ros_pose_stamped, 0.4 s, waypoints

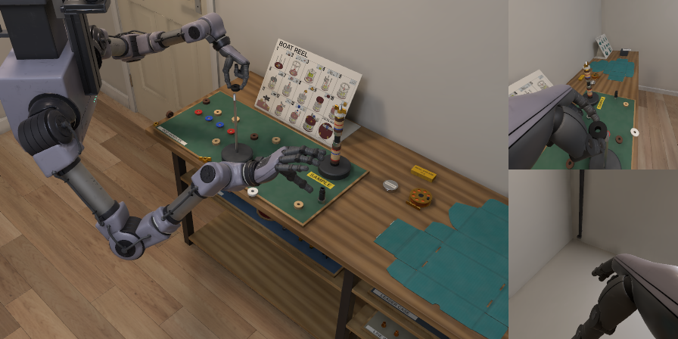R 684 -318 495, 92 -36 -18, 16 -9 98, 96, tips 15 -12 123, 26 105 124, 5 106 125, -16 106 122, -40 102 103. L 486 342 321, -10 -49 -87, -99 9 6, 16, tips 15 -24 124, 22 -66 126, 5 -45 65, -12 -42 57, -28 -40 52. Base. Camera 544 -1308 1369, 0 75 -66, 100 -1 -1
right_pose: {position: {x: 0.6843, y: -0.3177, z: 0.4950}, orientation: {x: 0.640, y: 0.427, z: 0.366, w: 0.524}}
right_gripper: {position: 0.0960}
right_thumb: {thumb_x: 0.0150, thumb_y: -0.0121, thumb_z: 0.1231}
right_index: {index_x: 0.0259, index_y: 0.1055, index_z: 0.1244}
right_middle: {middle_x: 0.0050, middle_y: 0.1064, middle_z: 0.1253}
right_ring: {ring_x: -0.0161, ring_y: 0.1062, ring_z: 0.1217}
right_little: {little_x: -0.0397, little_y: 0.1020, little_z: 0.1032}
left_pose: {position: {x: 0.4857, y: 0.3415, z: 0.3214}, orientation: {x: 0.656, y: -0.710, z: 0.151, w: 0.207}}
left_gripper: {position: 0.0162}
left_thumb: {thumb_x: 0.0149, thumb_y: -0.0245, thumb_z: 0.1243}
left_index: {index_x: 0.0222, index_y: -0.0665, index_z: 0.1256}
left_middle: {middle_x: 0.0050, middle_y: -0.0449, middle_z: 0.0649}
left_ring: {ring_x: -0.0117, ring_y: -0.0420, ring_z: 0.0574}
left_little: {little_x: -0.0277, little_y: -0.0399, little_z: 0.0521}
base: {forward: 0.0000, left: 0.0000, turn_left: 0.000}

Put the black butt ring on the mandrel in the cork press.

right_pose: {position: {x: 0.6844, y: -0.3180, z: 0.4952}, orientation: {x: 0.640, y: 0.427, z: 0.366, w: 0.524}}
right_index: {index_x: 0.0259, index_y: 0.1054, index_z: 0.1244}
right_ring: {ring_x: -0.0161, ring_y: 0.1062, ring_z: 0.1218}
left_pose: {position: {x: 0.4815, y: 0.3256, z: 0.3174}, orientation: {x: 0.657, y: -0.710, z: 0.147, w: 0.208}}
left_gripper: {position: 0.0006}
left_thumb: {thumb_x: 0.0158, thumb_y: -0.0311, thumb_z: 0.1231}
left_index: {index_x: 0.0211, index_y: -0.0607, index_z: 0.1242}
left_middle: {middle_x: 0.0050, middle_y: -0.0449, middle_z: 0.0650}
left_ring: {ring_x: -0.0118, ring_y: -0.0420, ring_z: 0.0575}
left_little: {little_x: -0.0277, little_y: -0.0399, little_z: 0.0522}
base: {forward: 0.0000, left: -0.0005, turn_left: 0.001}
